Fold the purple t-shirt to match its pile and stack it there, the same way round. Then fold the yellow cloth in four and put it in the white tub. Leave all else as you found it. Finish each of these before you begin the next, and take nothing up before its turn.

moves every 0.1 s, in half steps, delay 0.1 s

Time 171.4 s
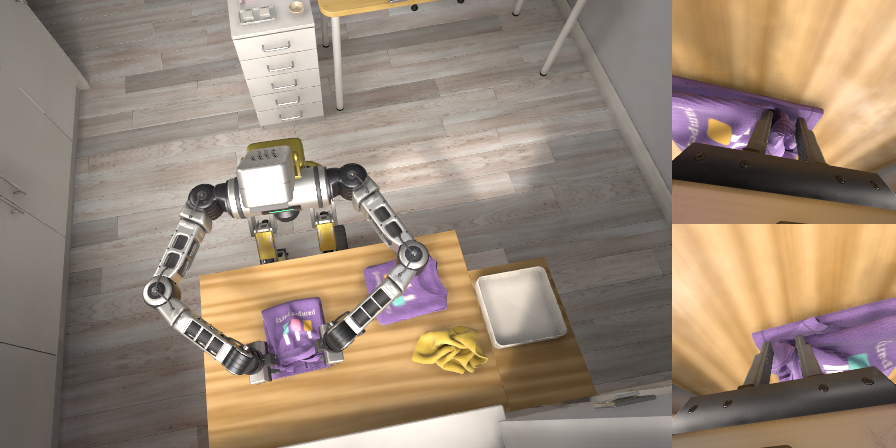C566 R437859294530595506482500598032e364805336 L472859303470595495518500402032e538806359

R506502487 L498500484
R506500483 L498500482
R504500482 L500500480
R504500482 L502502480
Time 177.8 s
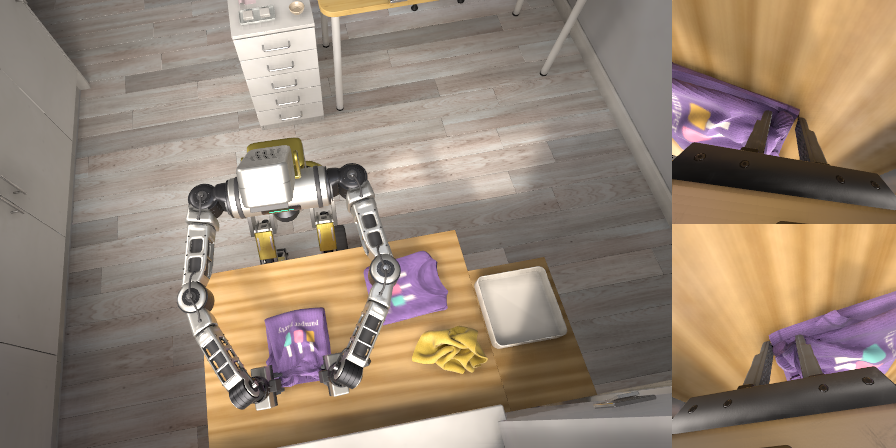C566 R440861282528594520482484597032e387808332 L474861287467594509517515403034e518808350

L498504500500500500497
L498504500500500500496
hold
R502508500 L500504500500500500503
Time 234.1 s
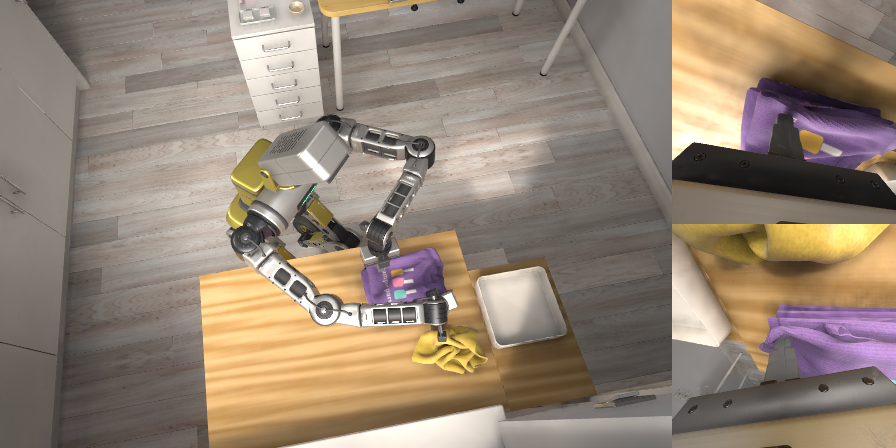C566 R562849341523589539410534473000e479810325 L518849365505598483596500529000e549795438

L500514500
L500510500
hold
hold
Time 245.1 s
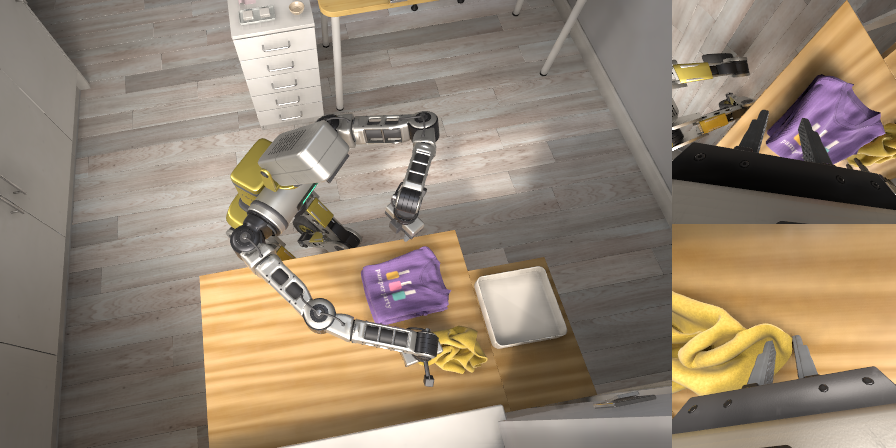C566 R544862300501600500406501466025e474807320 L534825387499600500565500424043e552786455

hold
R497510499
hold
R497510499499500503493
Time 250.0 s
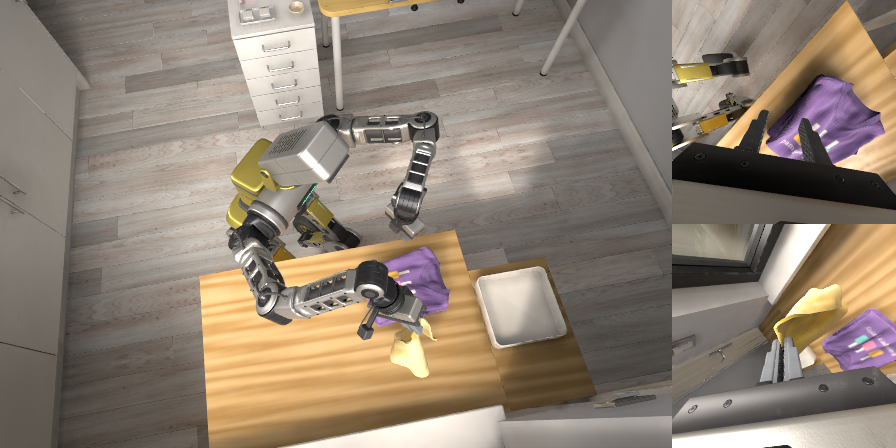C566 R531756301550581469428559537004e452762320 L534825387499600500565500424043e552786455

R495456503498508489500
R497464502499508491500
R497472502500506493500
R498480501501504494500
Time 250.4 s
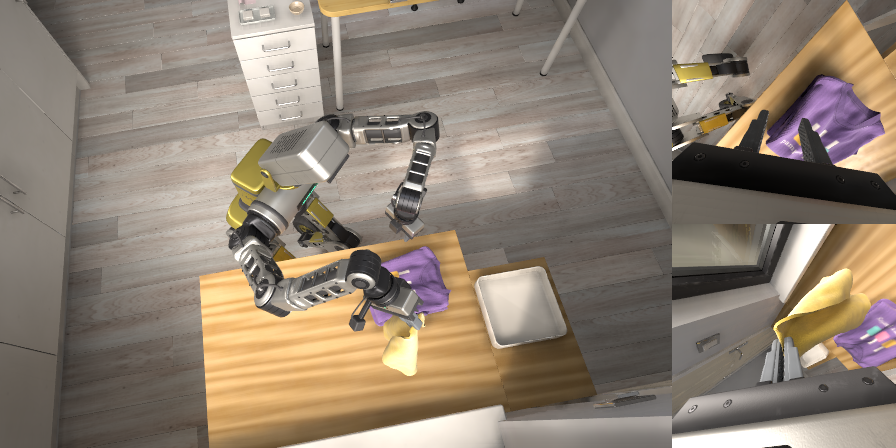C566 R530748302553578466434563540004e452758323 L534825387499600500565500424043e552786455

R499488498
hold
R500500500
hold
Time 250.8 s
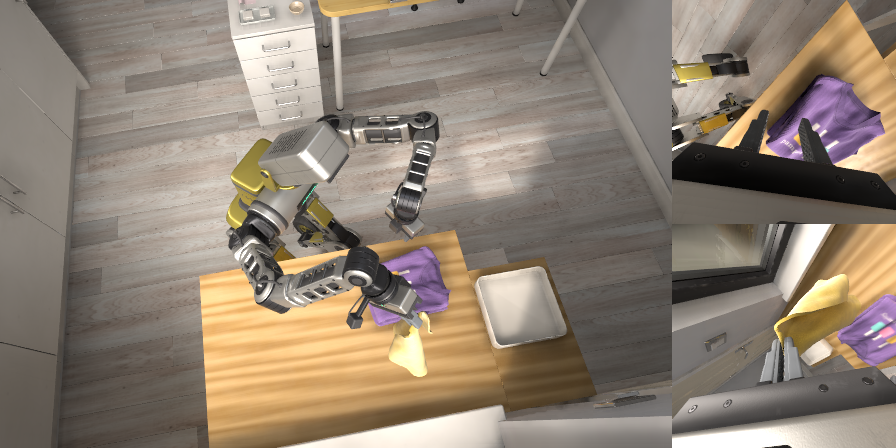C566 R530747301554577466435564541004e452758323 L534825386499600500565500424043e552786455

hold
hold
hold
hold
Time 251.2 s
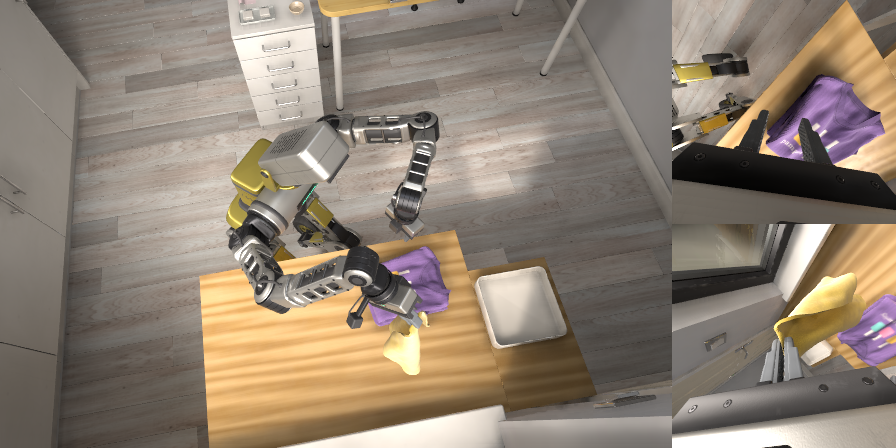C566 R530747302554577466435564541004e452758323 L534825387499600500565500424043e552786455

hold
hold
hold
hold
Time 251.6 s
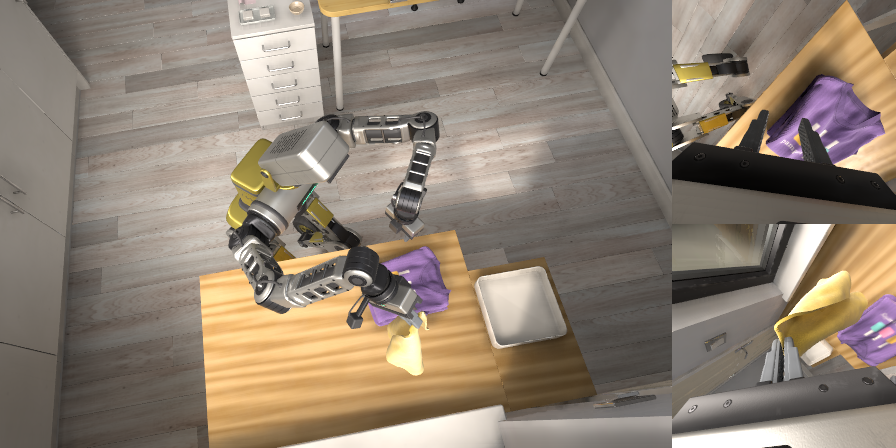C566 R530747302554577466435564541004e452758323 L534825387499600500565500424043e552786455

hold
hold
hold
hold
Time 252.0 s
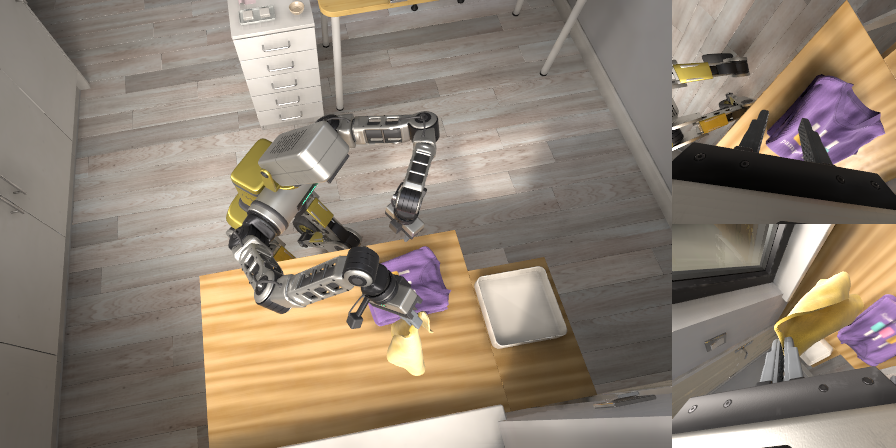C566 R530747302554577466435564541004e452758323 L534825387499600500565500424043e552786455

hold
hold
hold
hold
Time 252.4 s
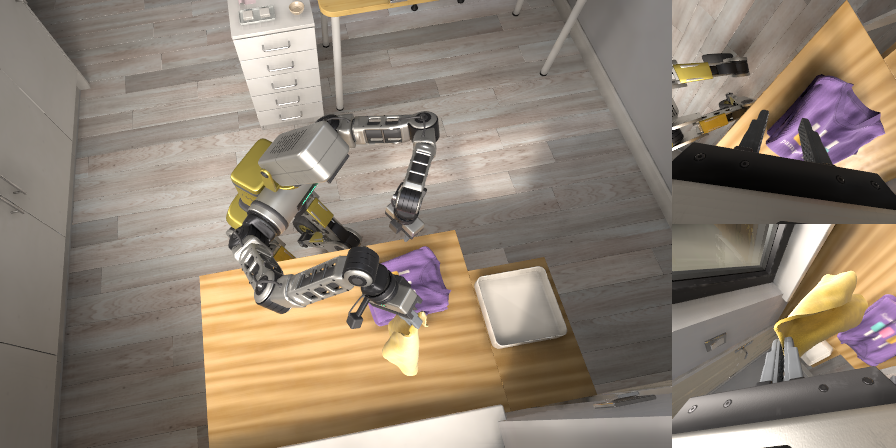C566 R530747302554577466435564541004e452758323 L534825387499600500565500424043e552786455

hold
hold
hold
hold
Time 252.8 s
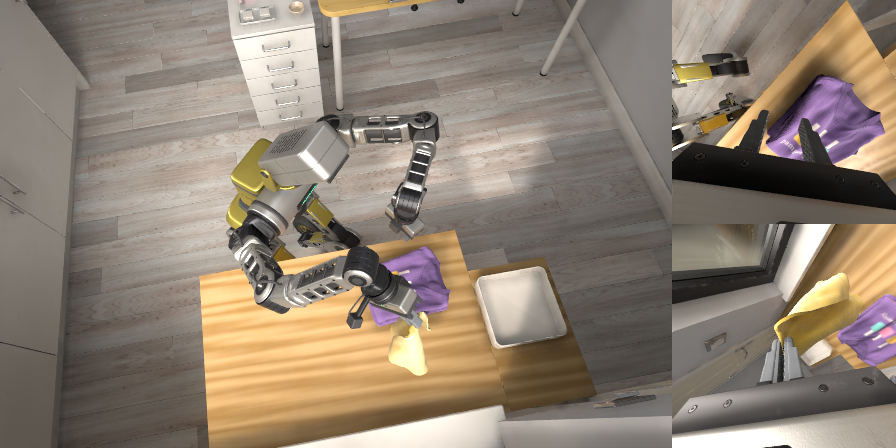C566 R530747302554577466435564541004e452758323 L534825387499600500565500424043e552786455

hold
hold
hold
hold
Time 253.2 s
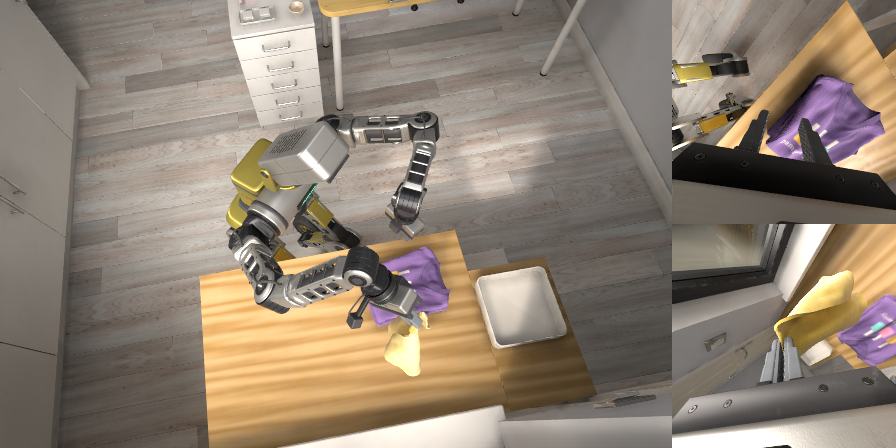C566 R530747302554577466435564541004e452758323 L534825387499600500565500424043e552786455

hold
hold
hold
hold
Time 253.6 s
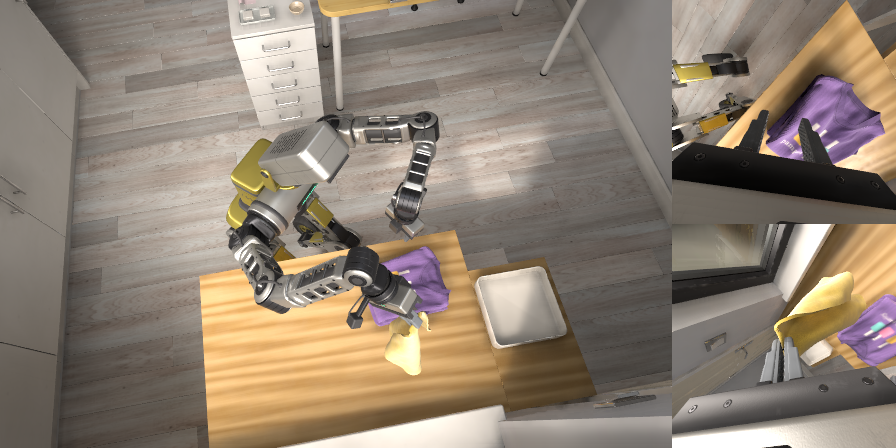C566 R530747302554577466435564541004e452758323 L534825387499600500565500424043e552786455

hold
hold
hold
hold
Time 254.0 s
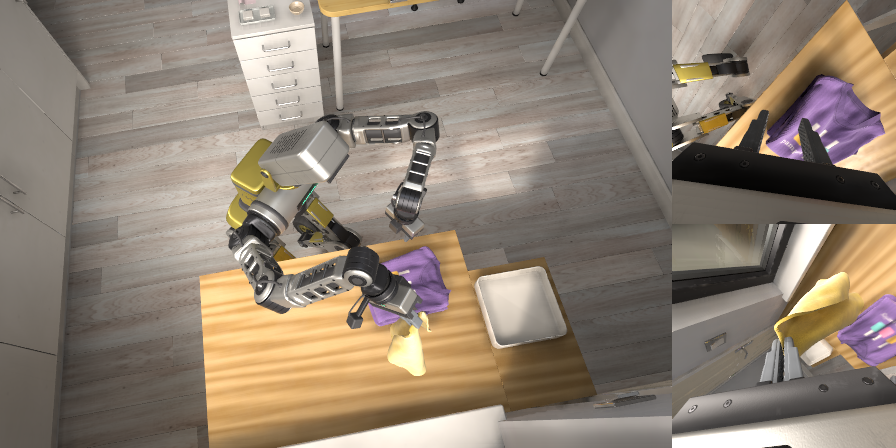C566 R530747302554577466435564541004e452758323 L534825387499600500565500424043e552786455

hold
hold
hold
hold
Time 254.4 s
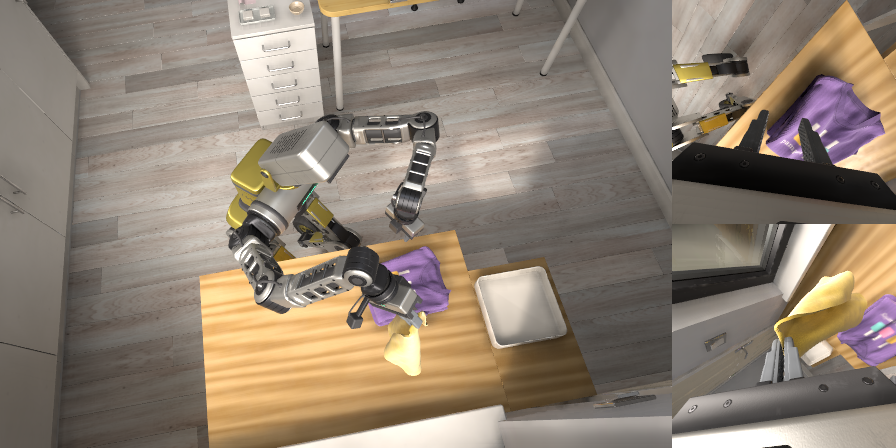C566 R530747302554577466435564541004e452758323 L534825387499600500565500424043e552786455

hold
hold
hold
hold
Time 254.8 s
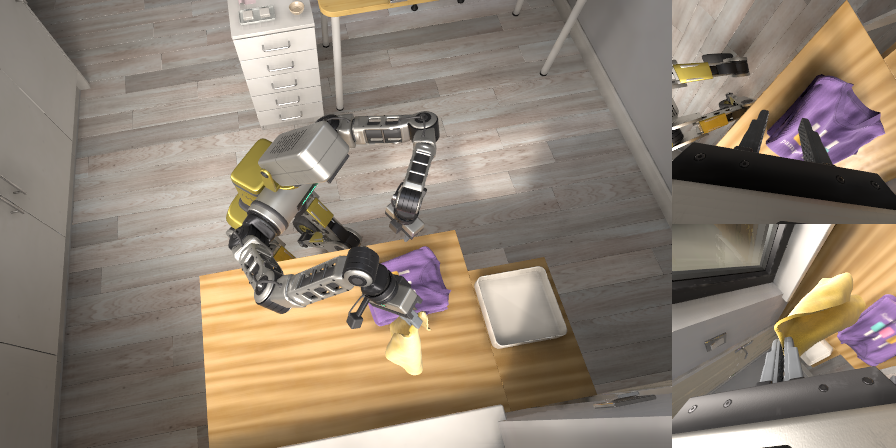C566 R530747302554577466435564541004e452758323 L534825387499600500565500424043e552786455

hold
hold
hold
hold
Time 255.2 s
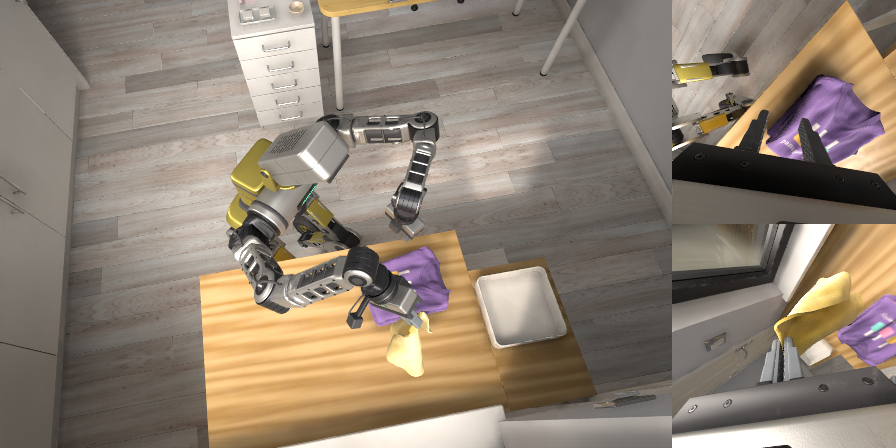C566 R530747302554577466435564541004e452758323 L534825387499600500565500424043e552786455

hold
hold
hold
hold
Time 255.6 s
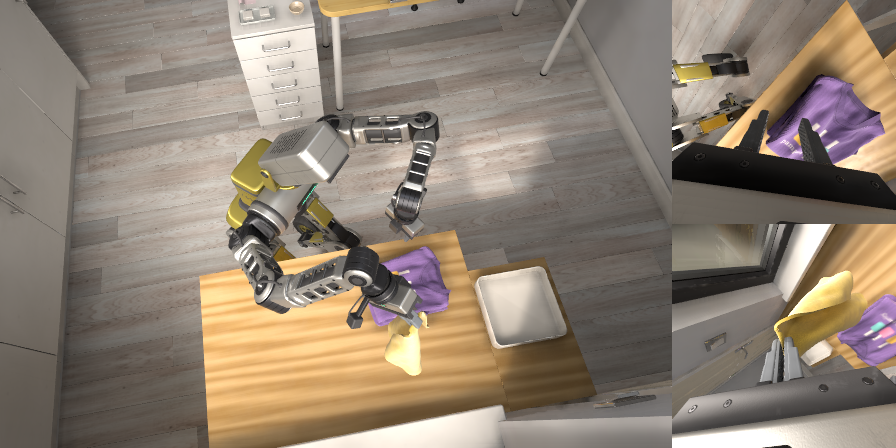C566 R530747302554577466435564541004e452758323 L534825387499600500565500424043e552786455

hold
hold
hold
hold
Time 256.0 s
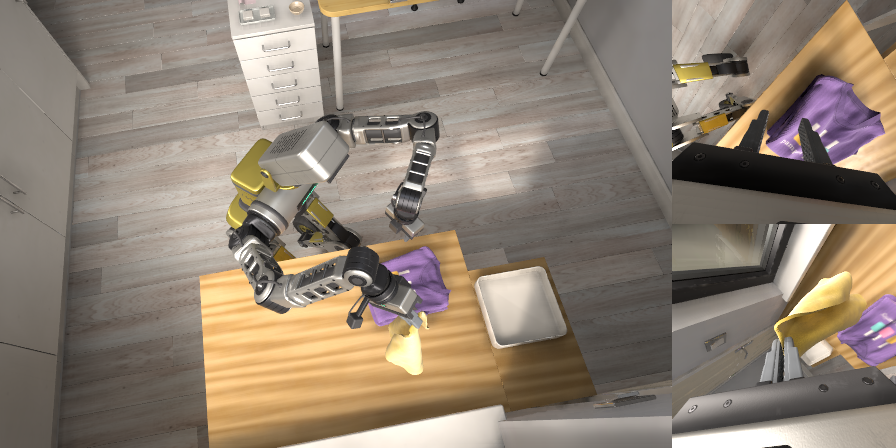C566 R530747302554577466435564541004e452758323 L534825387499600500565500424043e552786455

hold
hold
hold
hold
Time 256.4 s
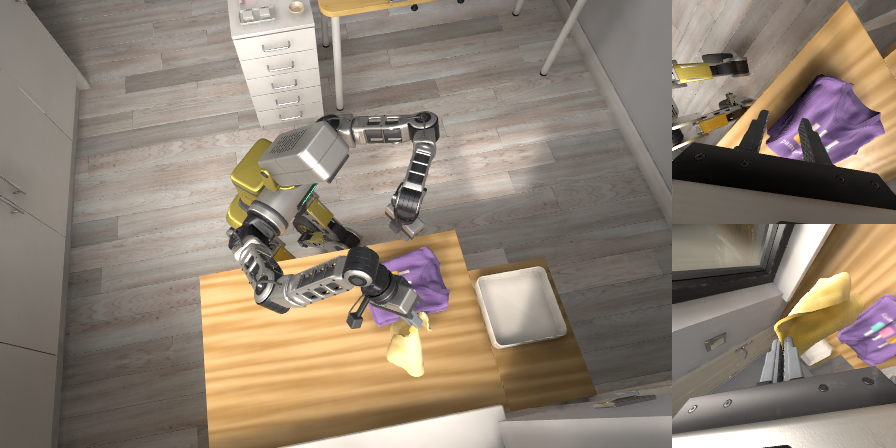C566 R530747302554577466435564541004e452758323 L534825387499600500565500424043e552786455

hold
hold
hold
hold
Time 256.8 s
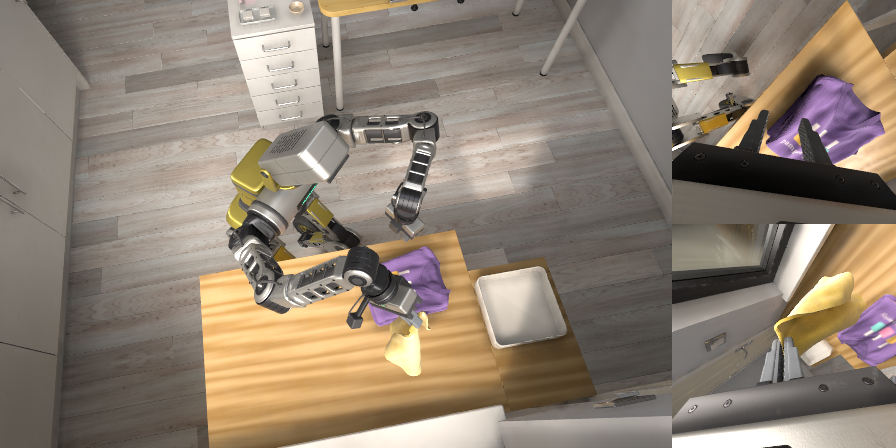C566 R530747302554577466435564541004e452758323 L534825387499600500565500424043e552786455

hold
hold
hold
hold
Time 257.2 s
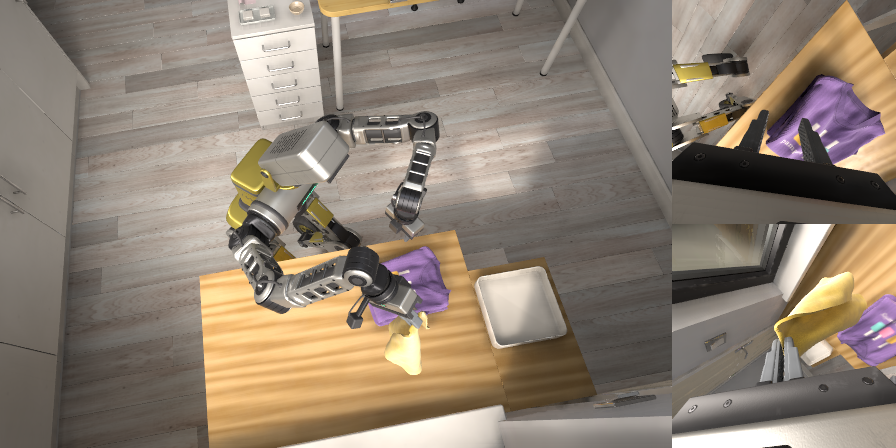C566 R530747302554577466435564541004e452758323 L534825387499600500565500424043e552786455

hold
hold
hold
hold
